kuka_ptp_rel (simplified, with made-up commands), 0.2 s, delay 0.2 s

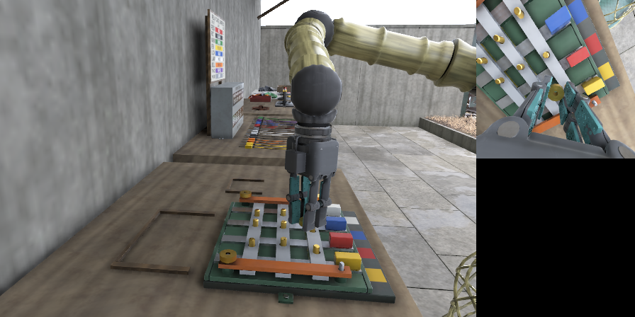R joints 105 19 70 100 102 73 -129, 699 79 99, 0 0 -100, -44 90 0, 25. Torso joints 647. Base. Camera 907 664 373, -13 -96 -26, -99 13 1

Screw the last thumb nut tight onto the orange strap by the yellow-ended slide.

PTP_REL {A1 -0.91, A2 -3.01, A3 0.80, A4 -1.37, A5 -0.32, A6 -0.03, A7 -5.70}
GRIP(0.2)
